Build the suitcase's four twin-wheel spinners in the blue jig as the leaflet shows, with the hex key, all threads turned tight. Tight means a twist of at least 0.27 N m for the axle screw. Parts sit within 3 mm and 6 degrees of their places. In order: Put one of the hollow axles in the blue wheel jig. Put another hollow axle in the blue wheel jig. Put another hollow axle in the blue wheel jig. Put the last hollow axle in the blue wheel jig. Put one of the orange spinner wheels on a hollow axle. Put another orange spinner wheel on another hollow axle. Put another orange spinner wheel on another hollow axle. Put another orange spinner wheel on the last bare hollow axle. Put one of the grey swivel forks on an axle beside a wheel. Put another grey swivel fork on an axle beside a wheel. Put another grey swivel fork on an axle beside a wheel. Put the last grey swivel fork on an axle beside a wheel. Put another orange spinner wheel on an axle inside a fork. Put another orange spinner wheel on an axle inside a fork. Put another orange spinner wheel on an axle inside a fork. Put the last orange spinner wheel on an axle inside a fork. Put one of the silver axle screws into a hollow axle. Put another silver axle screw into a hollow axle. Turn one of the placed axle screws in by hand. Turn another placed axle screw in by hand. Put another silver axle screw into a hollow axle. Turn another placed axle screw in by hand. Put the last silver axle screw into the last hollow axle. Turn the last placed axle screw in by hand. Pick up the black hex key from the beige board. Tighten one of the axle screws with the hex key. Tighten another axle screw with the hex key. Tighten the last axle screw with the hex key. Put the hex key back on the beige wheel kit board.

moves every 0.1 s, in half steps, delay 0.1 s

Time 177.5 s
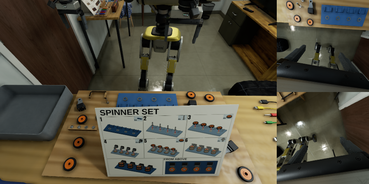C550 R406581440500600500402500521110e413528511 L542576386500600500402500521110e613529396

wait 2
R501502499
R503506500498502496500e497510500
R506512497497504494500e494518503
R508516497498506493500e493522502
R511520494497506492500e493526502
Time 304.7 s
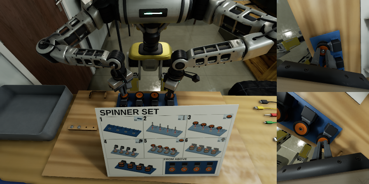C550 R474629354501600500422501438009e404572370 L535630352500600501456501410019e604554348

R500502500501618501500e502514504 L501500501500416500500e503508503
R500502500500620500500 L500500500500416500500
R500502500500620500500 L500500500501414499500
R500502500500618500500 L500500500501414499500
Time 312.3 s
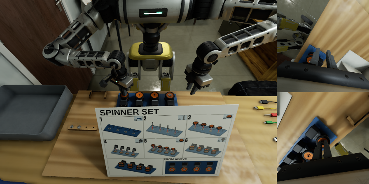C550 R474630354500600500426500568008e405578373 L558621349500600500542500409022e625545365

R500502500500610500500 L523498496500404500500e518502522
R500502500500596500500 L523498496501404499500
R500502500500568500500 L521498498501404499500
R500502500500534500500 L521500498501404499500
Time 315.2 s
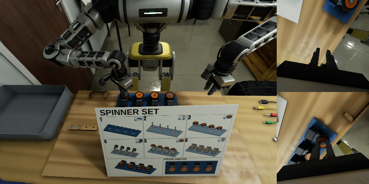C550 R474630354500600500428500570019e405579373 L577619347499600501480499598022e637549385

R500500500500388500500
R500500500500386500500
R500500500500386500500
R500498500500388500500
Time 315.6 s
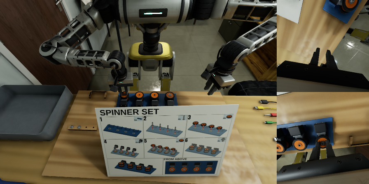C550 R474630354500600500401500484019e404574371 L577619347499600501480499598022e637549385

R500500500500388500500
R500500500500388500500e500478492
R500500500500388500500
R500498500500388500500
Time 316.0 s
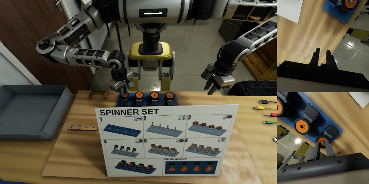C550 R474630354501600500445500416019e404571370 L577619347499600501480499598022e637549385

R500500500500386500500
R500500500500386500500
R500500500500388500500
R500500500500388500500e498480493
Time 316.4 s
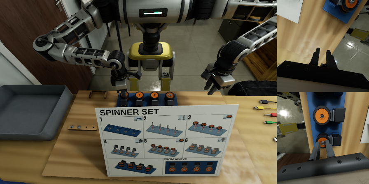C550 R474630354500600500525500403019e404568368 L577619347499600501480499598022e637549385

R500500500500396500500
R500500500499410499500
R500500500499436499500
R500500500500470500500
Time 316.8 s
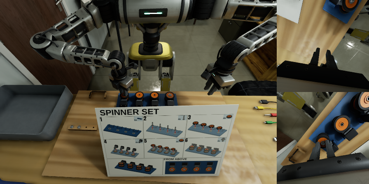C550 R474630354500600500584500446019e404564367 L577619347499600501480499598022e637549385

hold
hold
hold
R500500500500530500489
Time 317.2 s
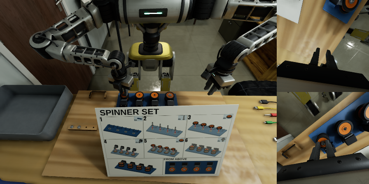C550 R474630354500600500591500458019e404564367 L577619347499600501480499598022e637549385

R500500500500564500500
R500500500500590500500
R500500500501604501500e500512503
R500500500501612501500
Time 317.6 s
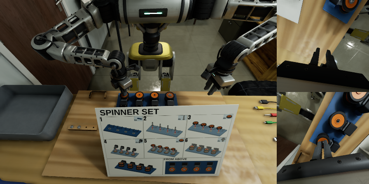C550 R475630354501600500560500420008e404566368 L577619347499600501480499598022e637549385

R500500500501614501497
R499500501500612500506
R499500501500612500500e500510506
R500500500501614501500
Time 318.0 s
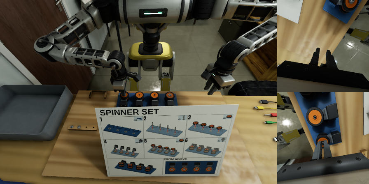C550 R474630354501600501481501402008e404569369 L577619347499600501480499598022e637549385

R500500500501614501500
R500500500500612500500
R500500500500612500500
R500500500500612500500
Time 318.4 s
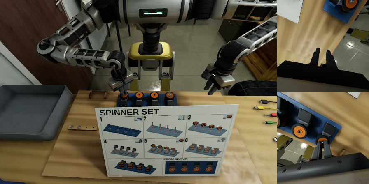C550 R474630354501600501421501439009e404572370 L577619347499600501480499598022e637549385

R500502500500614500500e500512506
R500502500500614500500
R500502500501612501500
R500500500501612501500
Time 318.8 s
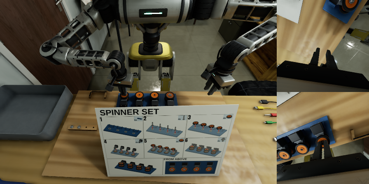C550 R474630354501600500404501528008e404575372 L577619347499600501480499598022e637549385

R500500500500614500500
R500502500500614500500e500514508
R500502500500610500500
R500502500500598500500
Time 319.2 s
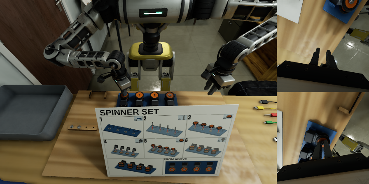C550 R475630354501600500455500589009e405579373 L577619347499600501480499598022e637549385

R500500500500580500500
R500500500500546500500
R500500500500516500500
hold
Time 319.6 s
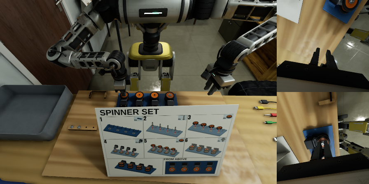C550 R475630354501600500501500600009e405582375 L577619347499600501480499598022e637549385

hold
R500500500500500500513
hold
hold
hold
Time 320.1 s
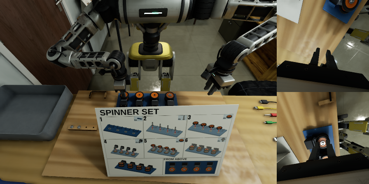C550 R475630354501600500501500600022e405582375 L577619347499600501480499598022e637549385

R500498500
R500494500
R497484497500496500500
R491476495500488500500
R483474489500474500500
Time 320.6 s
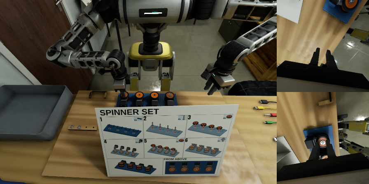C550 R474628354501600500500500600022e405582374 L577619347499600501480499598022e637549385

R472478480500454500500
R461488469500434500500
R450500462500418500500
R445508460500408500500
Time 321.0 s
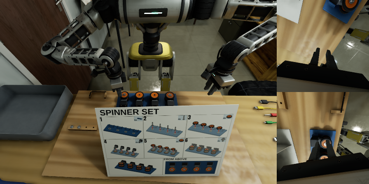C550 R469624350501600500468501595022e401577376 L577619347499600501480499598022e637549385

R443512458500404500500e475472521
R443512458500404500500e479472516
R443512458499404501500
R443512458499402501500
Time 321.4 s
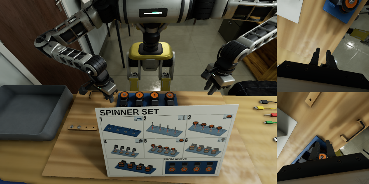C550 R457626341501600501416501554022e396571380 L577619347499600501480499598022e637549385

R443512458500402500500
R445510457500404500500
R445510457500404500500
R443512458500404500500
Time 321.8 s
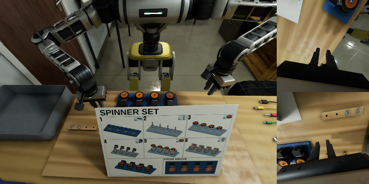C550 R445628332501600501401501486022e394568383 L577619347499600501480499598022e637549385

R443512458497404500500
R443512458497404500500
R443510458499404501500e503490491
R447510460499408501500
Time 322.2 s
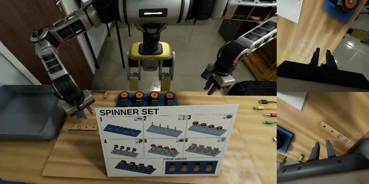C550 R433631323501600501433501425022e393567383 L577619347499600501480499598022e637549385

R455508464500418500500
R465508473500438500500
R475506483499458501500
R487502491499476501500
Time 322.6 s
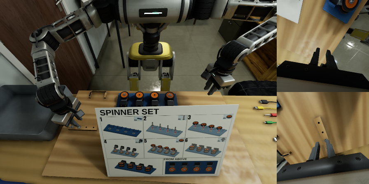C550 R424633316500600501481501402022e395567380 L577619347499600501480499598022e637549385

hold
R500500500
hold
hold
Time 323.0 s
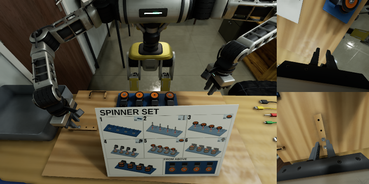C550 R421633314500600500496500400022e395567380 L577619347499600501480499598022e637549385

hold
R500506500
R499514499
R500524497
R500530497499500499500
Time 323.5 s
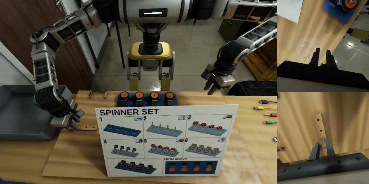C550 R421635314500600500496500400022e395567380 L577619347499600501480499598022e637549385

R501526499
R500516500
R500508500
hold
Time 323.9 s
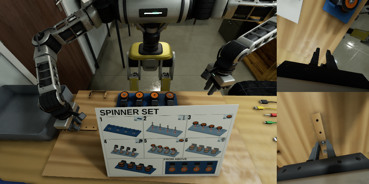C550 R421640314500600500496500400022e396569380 L577619347499600501480499598022e637549385

hold
hold
R500500500500500500478
hold
hold
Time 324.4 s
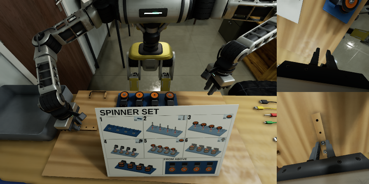C550 R421640314500600500496500400009e396569380 L577619347499600501480499598022e637549385

hold
R500496500
R500492500
R500482500
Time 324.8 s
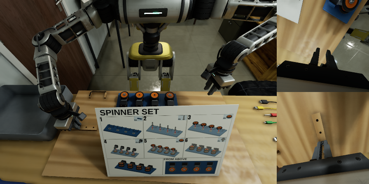C550 R421640314500600500496500400009e396569380 L577619347499600501480499598022e637549385

R500466500
R506452503500494500500
R520444508500484500500
R542448517500464500500
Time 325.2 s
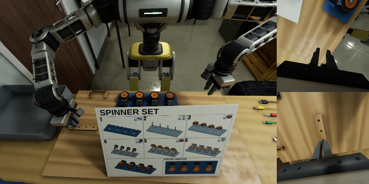C550 R422632314500600500499500400009e395567380 L577619347499600501480499598022e637549385

R566460526500442500500e498482496
R589474536501422501500
R605486543501408501500
R614494545501402499500
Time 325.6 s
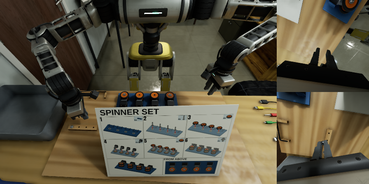C550 R438624321499600500545500410009e395564379 L577619347499600501480499598022e637549385

R615496547501400499500
R615496547500398500500
R615494547500398500500e546506447
R614494545500400500500e552502444
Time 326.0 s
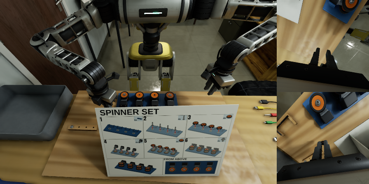C550 R462623330500600499594500465009e401566372 L577619347499600501480499598022e637549385

R614494545501400499500e563502441
R615494547501400499500
R615494547501400499500
R614494545500400500500
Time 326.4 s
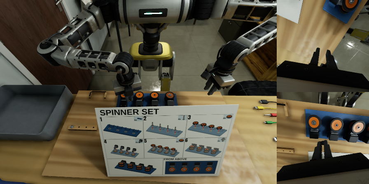C550 R486622340500600500593500538009e414567359 L577619347499600501480499598022e637549385

R611496545500402500500
R601500541500412497500
R583508534500428497500
R556512522500450500500
